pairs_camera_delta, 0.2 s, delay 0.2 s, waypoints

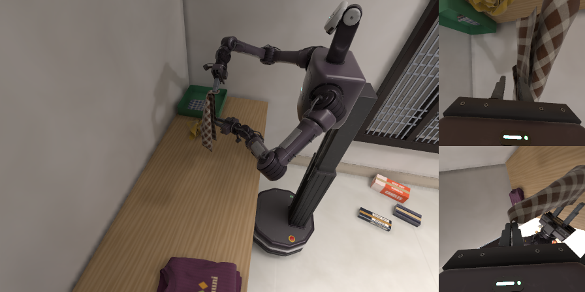R -22 -282 1146, -20 94 -27, 25 31 92, 3. L -14 -145 1298, -74 -35 58, -67 52 -54, 27. Base. Camera 1145, 2 -71 -70

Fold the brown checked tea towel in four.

R: position x=+0 y=+0 z=+0 rotation rx=+0.6 ry=+0.1 rz=+0.0 grip=-3 | L: position x=-1 y=+1 z=-1 grip=-20 | base forward=+0 left=-1 turn_left=+0.0
